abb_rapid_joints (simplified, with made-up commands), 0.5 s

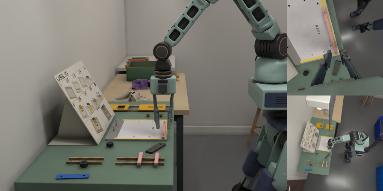R joints -43 39 -30 111 31 38 -96, 465 153 63, 0 0 -100, -100 0 0, 30. Torso joints 416. Base. Camera 424 1607 514, 8 -97 -23, -100 -7 -2
MoveAbsJ [-43.0,39.4,-29.7,110.5,30.8,38.1,-95.7], v10, fine, tool0;
g_MoveTo 30.0;
Set_torso [416.2];
Set_base [0.0,0.0,0.0];

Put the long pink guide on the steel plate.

MoveAbsJ [-40.7,42.3,-27.0,110.5,32.6,34.8,-97.2], v60, fine, tool0;
